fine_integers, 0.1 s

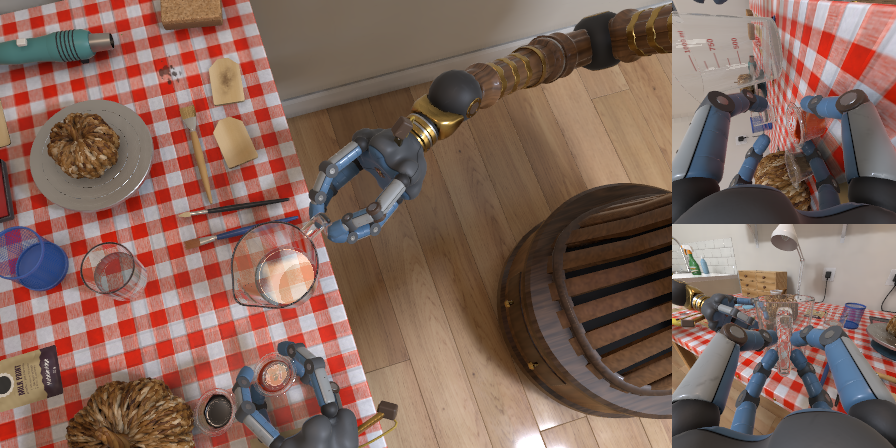R 766 -222 131, 87 48 -5, 32 -64 -69, 27, tips 0 -24 178, 23 2 177, 3 22 177, -22 -3 177. L 904 -43 56, 26 -90 -34, -75 3 -66, 71, tips 0 45 179, 45 0 178, 0 -45 177, -48 -1 178. Camera 850 26 970, -11 -28 -96, -96 29 2
76616,-22191,13132,-18065,2382,-13961,2689,0,-2436,17764,2335,200,17692,338,2213,17675,-2151,-267,17667,90429,-4317,5641,12073,-20282,16005,7113,0,4545,17875,4465,0,17843,-1,-4528,17748,-4808,-125,17842

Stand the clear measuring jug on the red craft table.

77077,-23031,14308,-18965,1669,-13305,1187,100,-741,16839,238,-1298,16391,-1000,202,16514,-236,1166,16498,90421,-4351,5647,12072,-20285,16001,6943,0,4355,17779,4460,0,17848,-1,-4534,17742,-4544,39,17781
